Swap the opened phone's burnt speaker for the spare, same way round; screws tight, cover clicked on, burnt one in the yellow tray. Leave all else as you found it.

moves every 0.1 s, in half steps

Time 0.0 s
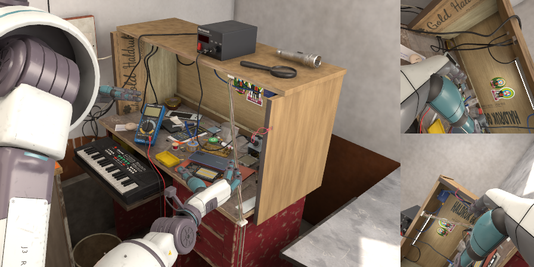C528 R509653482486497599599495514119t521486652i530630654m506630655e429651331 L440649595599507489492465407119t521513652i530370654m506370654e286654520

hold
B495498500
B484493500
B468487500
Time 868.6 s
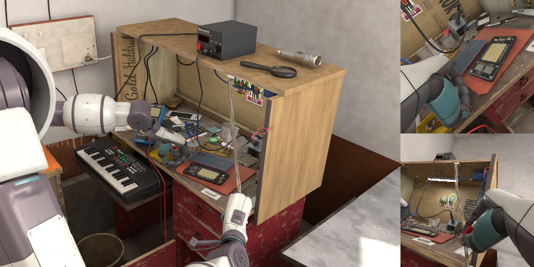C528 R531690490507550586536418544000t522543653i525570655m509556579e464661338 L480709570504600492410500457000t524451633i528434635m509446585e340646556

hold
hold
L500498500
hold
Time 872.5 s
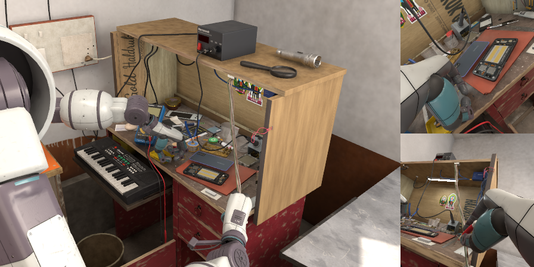C528 R531690490507550586536418544000t521543653i524570655m509556579e464661338 L478705571504600492410500457000t524455633i527428635m509445593e337644557

hold
hold
L493486514517484501500
L486472530534468502500
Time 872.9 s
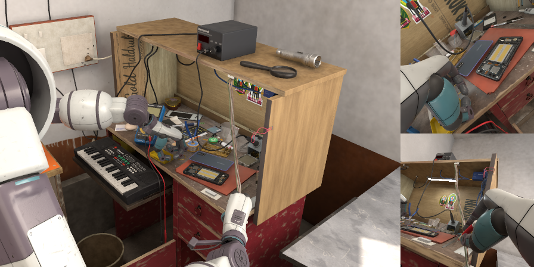C528 R531690490507550586536418544000t521543653i524570655m509556579e464661338 L477703573504600500413503451000t524455633i527428635m509445593e337645557

L482464538543458501500
L482464538544456502500
L483468537546456501500
L486472538547456503500e536532467
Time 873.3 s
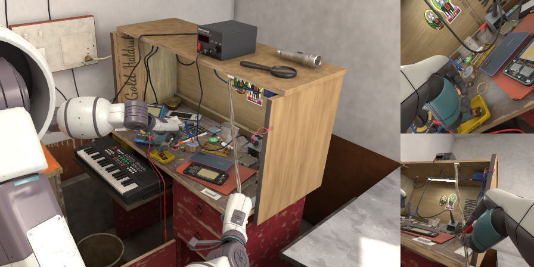C528 R531690490507550586536418544000t521543653i524570655m509556579e464661338 L473696582499596529431521430000t524455633i527428635m509445593e339651550

L487484535547456503500e545532466
L488492534547456503500e554532465
L489502531547456503500e560532464
L491498534547456503500
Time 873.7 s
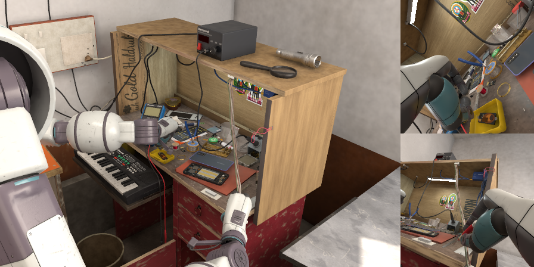C528 R531690490507550586536418544000t521543653i524570655m509556579e464661338 L470694590487584552451540423000t524455633i527428635m509445593e348657544

L491498534547456503500
L492500532543460503500
L495500518530474502500
hold
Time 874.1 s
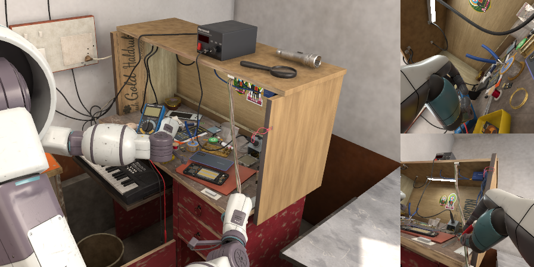C528 R531690490507550586536418544000t521543653i524570655m509556579e464661338 L468693596471567568471561427000t524455633i527428635m509445593e360661538

hold
hold
hold
hold
L507500481481508496500
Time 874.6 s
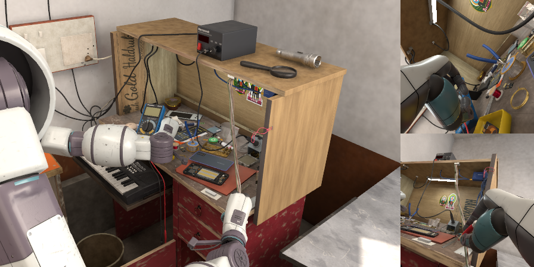C528 R531690490507550586536418544000t521543653i524570655m509556579e464661338 L468693596470567568471562427000t524455633i527428635m509445593e361661538

L514500462460518490500e467500505
L516498451450524485500e458500506
L516500451449526483500e460500505
L516508451449524483500e462502503
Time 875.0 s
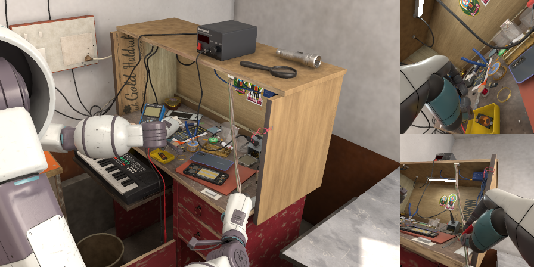C528 R531690490507550586536418544000t521543653i524570655m509556579e464661338 L471694587485587548463540416000t524455633i527428635m509445593e354661538

L518512455450524485500
L518522455448526486500
L518524455447526484500
L516528459450522485500
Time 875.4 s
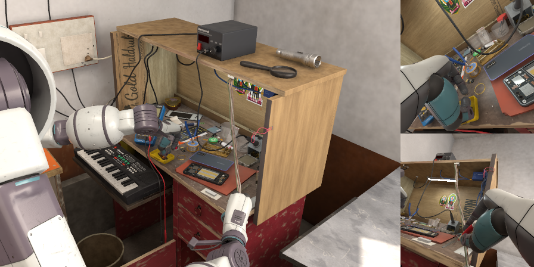C528 R531690490507550586536418544000t521543653i524570655m509556579e464661338 L476698576500599516451514414000t524455633i527428635m509445593e348661539

L514530462457520485500
L509528477472512490500
L505526490
L502528499e496500498
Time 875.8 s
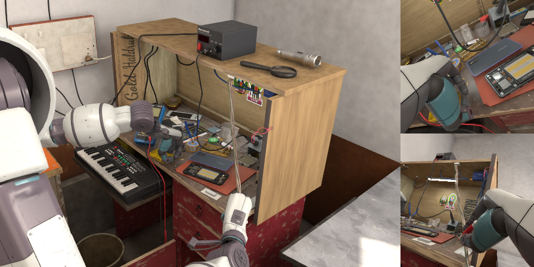C528 R531690490507550586536418544000t521543653i524570655m509556579e464661338 L478704570506600495444500417000t524455633i527428635m509445593e345662538

L500528500
L498516501
hold
hold
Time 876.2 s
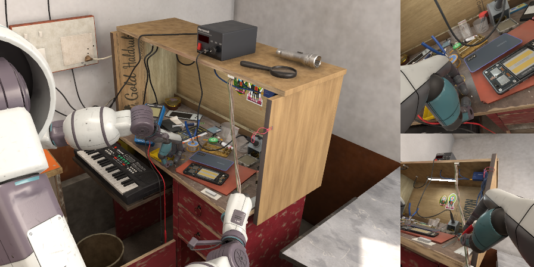C528 R531690490507550586536418544000t521543653i524570655m509556579e464661338 L478707570507600495444500417000t524455633i527428635m509445593e345662538

hold
L505500490
L509500480
L511500476
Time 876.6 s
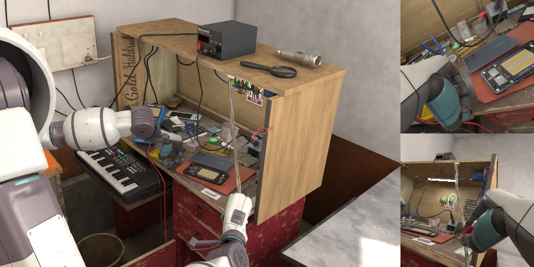C528 R531690490507550586536418544000t521543653i524570655m509556579e464661338 L479707568507600495444500417000t524455633i527428635m509445593e345662537

L509502477
L506502484
L503504493
L500504500
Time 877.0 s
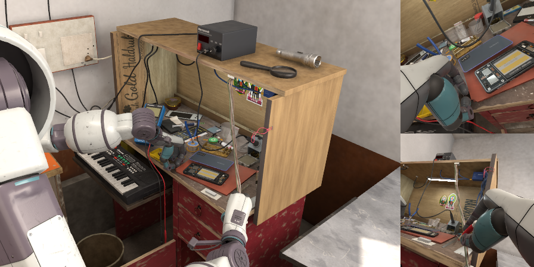C528 R531690490507550586536418544000t521543653i524570655m509556579e464661338 L480708565507600495444500417000t524455633i527428635m509445593e346663535

L500506500
L500506500
L500504500
hold
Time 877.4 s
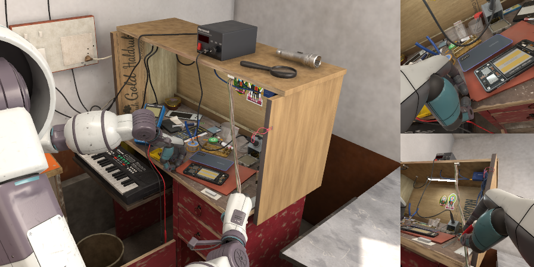C528 R531690490507550586536418544000t521543653i524570655m509556579e464661338 L480709565507600495444500417000t524455633i527428635m509445593e346664535

L500502500
hold
Li500500501
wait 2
L498502501
L497502502i500499500
hold
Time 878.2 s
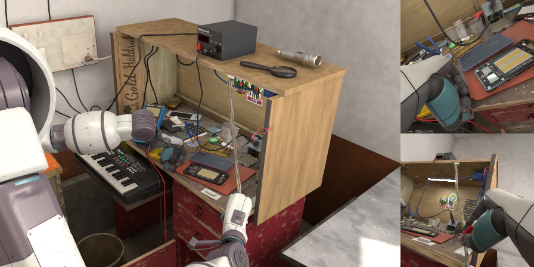C528 R531690490507550586536418544000t521543653i524570655m509556579e464661338 L480709565507600495444500417000t524455633i527428635m509445593e346664535

L498500504
L498500504
L498500504
L497500502
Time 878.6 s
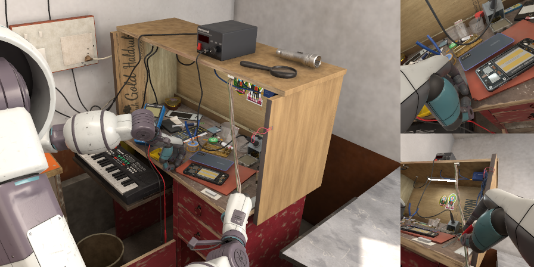C528 R531690490507550586536418544000t521543653i524570655m509556579e464661338 L479709566507600495444500417000t524455633i527428635m509445593e346663535

L497500502
L497500502
hold
L498500504
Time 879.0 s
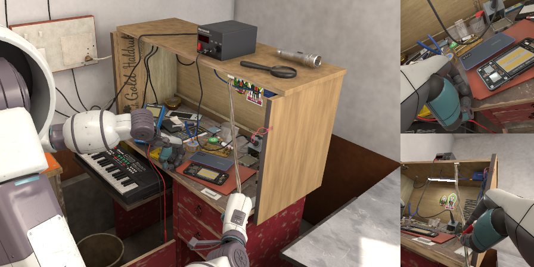C528 R531690490507550586536418544000t521543653i524570655m509556579e464661338 L479709566507600495444500417000t524455633i527428635m509445593e345663535

hold
Rt502508498
L498500501
hold
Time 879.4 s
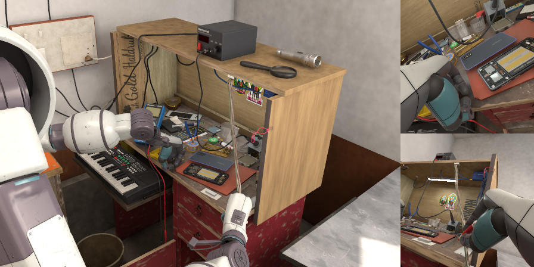C528 R531690490507550586536418544000t522543653i524570655m509556579e464661338 L478709566507600495444500417000t524455633i527428635m509445593e345663535

L498500501
L500496500
L500494500
L500492500
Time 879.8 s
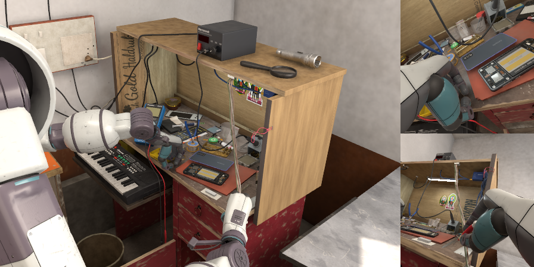C528 R531690490507550586536418544000t522543653i524570655m509556579e464661338 L478708567507600495444500417000t524455633i527428635m509445593e345663536

L498492501
L496494505
L493498512
L493500514
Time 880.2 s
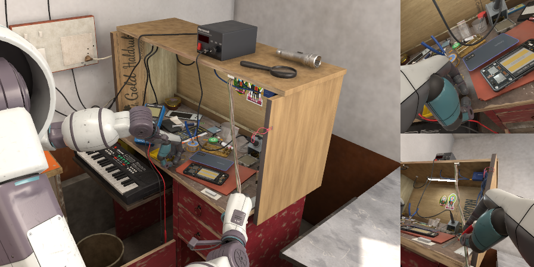C528 R531690490507550586536418544000t522543653i524570655m509556579e464661338 L477707568507600495444500417000t524455633i527428635m509445593e344663536

L493500514
hold
L498500504
hold
hold
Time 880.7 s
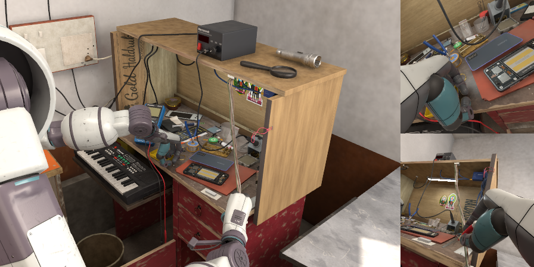C528 R531690490507550586536418544000t522543653i524570655m509556579e464661338 L476707570507600495444500417000t524455633i527428635m509445593e343662537

L503500498500486500500
L506500498500472500500
L510500493500464500500e535520470
L509500496502466499500
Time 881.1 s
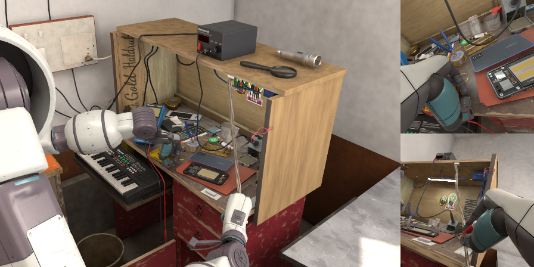C528 R531690490507550586536418544000t522543653i524570655m509556579e464661338 L478707569508600496460500408000t524455633i527428635m509445593e347665533

L508502497502474499500
L503506498501484502500
hold
hold
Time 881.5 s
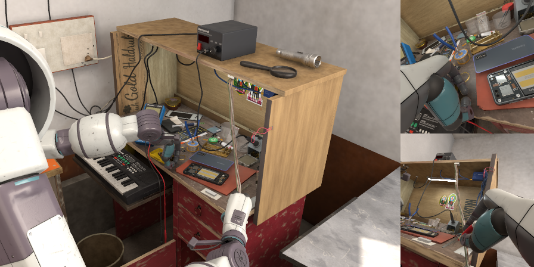C528 R531690490507550586536418544000t522543653i524570655m509556579e464661338 L478708569508600497469500405000t524455633i527428635m509445593e352667529

L500500500500500500500
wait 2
L502502499
L502504499
L502504499
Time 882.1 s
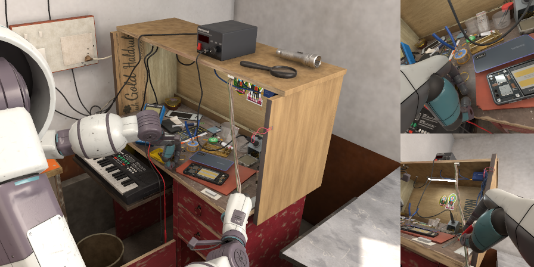C528 R531690490507550586536418544000t522543653i524570655m509556579e464661338 L479708569508600497469500405000t524455633i527428635m509445593e352667529

hold
L500502500
L500504500
L500504500
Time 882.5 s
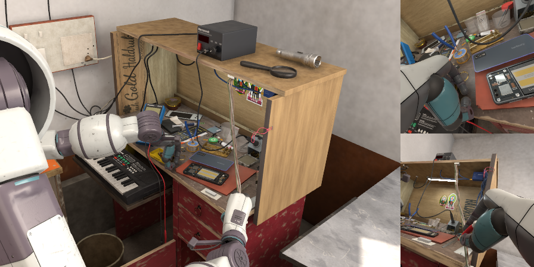C528 R531690490507550586536418544000t522543653i524570655m509556579e464661338 L479709569508600497469500405000t524455633i527428635m509445593e352667529

L500504500
hold
L500504500
L500500500
hold
Li499500500
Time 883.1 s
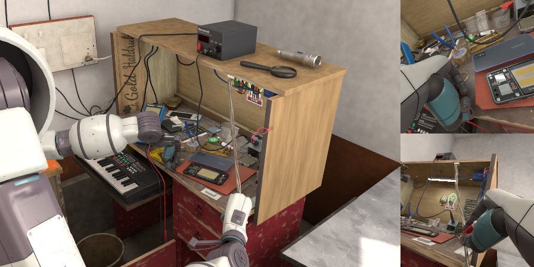C528 R531690490507550586536418544000t522543653i524570655m509556579e464661338 L479709569508600497469500405000t524455633i527428635m509445593e352667529

hold
Li500501500
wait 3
L500502500t500498500i500503500
Lt500496500i500505500
hold
Lt500496500i500504500
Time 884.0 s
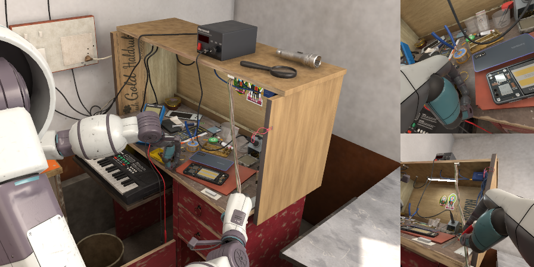C528 R531690490507550586536418544000t522543653i524570655m509556579e464661338 L479709569508600497469500405000t524452633i528433635m509445593e352667529

Lt500497500
Lt500501500i500501500
Lt501499499i501502499m500500499
Lt501498499i501503499m500501496
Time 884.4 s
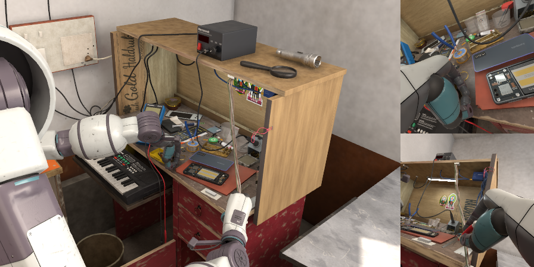C528 R531690490507550586536418544000t522543653i524570655m509556579e464661338 L479709569508600497469500405000t524452633i528434635m509445592e352667529

hold
Lm500500496
Lm500500496
Lm500500496
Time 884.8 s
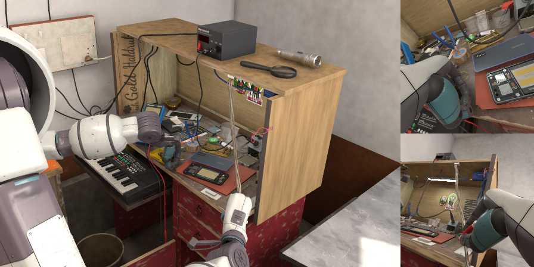C528 R531690490507550586536418544000t522543653i524570655m509556579e464661338 L479709569508600497469500405000t524451633i528435635m509446587e352667529

Lm500500496
hold
hold
Rt500509498i501491497
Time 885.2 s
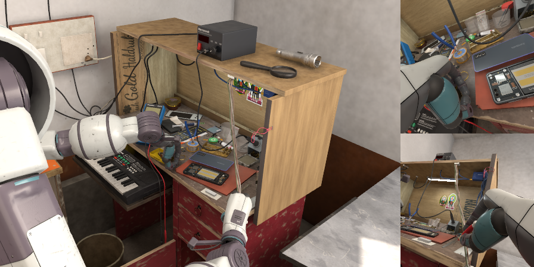C528 R531690490507550586536418544000t522543653i524570655m509556579e464661338 L479709569508600497469500405000t524451633i528435635m509446583e352667529

L500500500
L500498500m500499500
hold
L500498500
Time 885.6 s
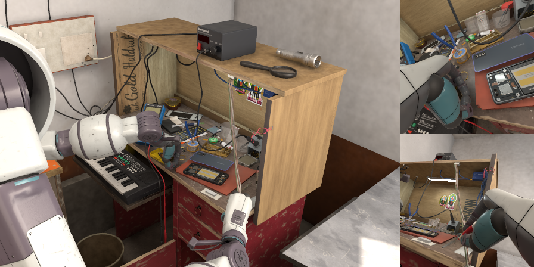C528 R531690490507550586536418544000t521543653i524570655m509556579e464661338 L479709569508600497469500405000t524451633i528435635m509445583e352667529

L500496500i500502499
Lm500500501
hold
Lm500501502
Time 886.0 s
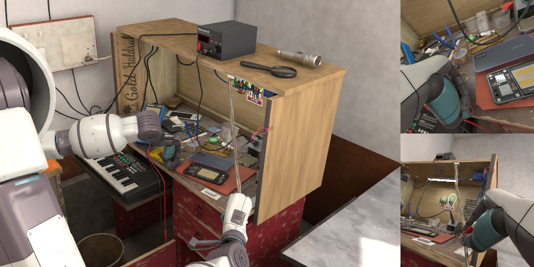C528 R531690490507550586536418544000t521543653i524570655m509556579e464661338 L479708569508600497469500405000t524451633i528435635m509446585e352667529

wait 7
Rt502509497
hold
hold
L500498500
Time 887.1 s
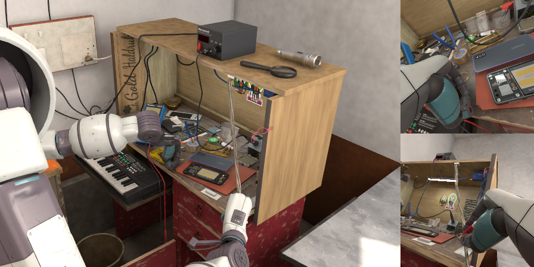C528 R531690490507550586536418544000t521543653i524570655m509556579e464661338 L479708569508600497469500405000t524451633i528435635m509446585e352667529

hold
L498496501500508500500
L494498502500516500500
L492500503500520500500
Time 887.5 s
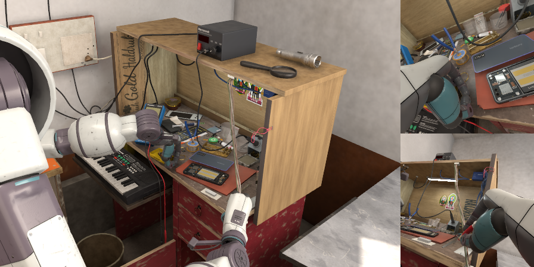C528 R531690490507550586536418544000t521543653i524570655m509556579e464661338 L478708569508600497466500406000t524451633i528435635m509446585e350666530

L489502502500522500500
L491500504500524500500
L491500504500522500500
L495500503499514498500
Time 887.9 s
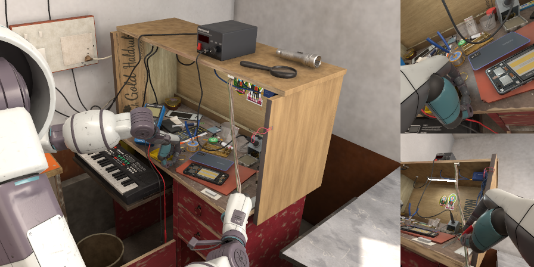C528 R531690490507550586536418544000t521543653i524570655m509556579e464661338 L477708570507600497452500413000t524451633i528435635m509446585e345664535

hold
hold
hold
L497498499
L494496499
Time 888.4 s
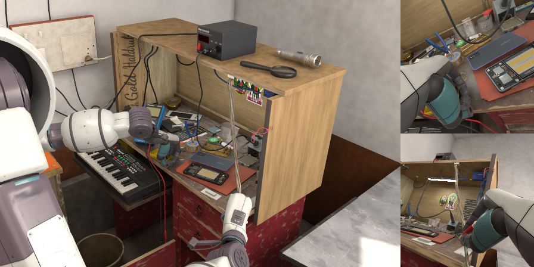C528 R531690490507550586536418544000t521543653i524570655m509556579e464661338 L476708570508600496448500415000t524451633i528435635m509446585e343663535

L493494500
L494494502
hold
hold
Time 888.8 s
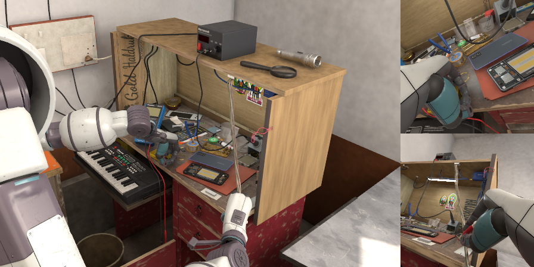C528 R531690490507550586536418544000t521543653i524570655m509556579e464661338 L475707570508600496448500415000t524451633i528435635m509446585e342663536

hold
L503500498
L505500497
L508500495
L513500494
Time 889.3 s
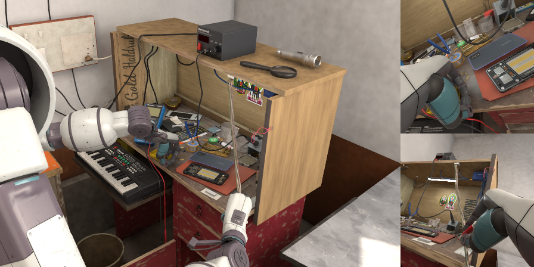C528 R531690490507550586536418544000t521543653i524570655m509556579e464661338 L476707569508600496448500415000t524451633i528435635m509446585e343663535

L516500492
L520500490
L521500489
L521498489
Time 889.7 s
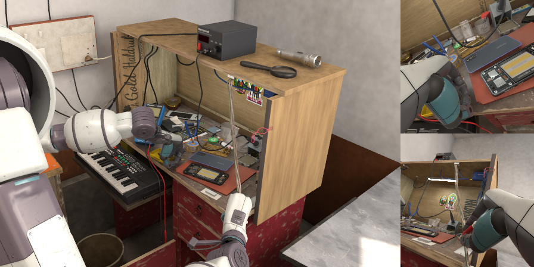C528 R531690490507550586536418544000t521543653i524570655m509556579e464661338 L480707567508600496448500415000t524451633i528435635m509446585e347664534

L521498489e523498502
L522500490
L522502490
L520502490
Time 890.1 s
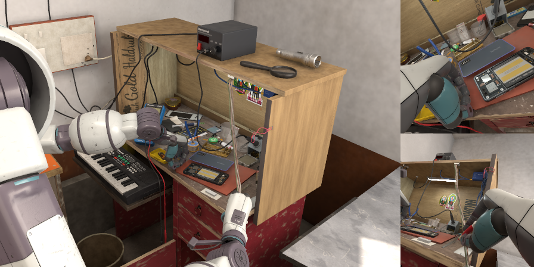C528 R531690490507550586536418544000t521543653i524570655m509556579e464661338 L484707565508600496448500414000t524451633i528435635m509446585e351664534

L518498491
L515498493
L510500493
L507500496
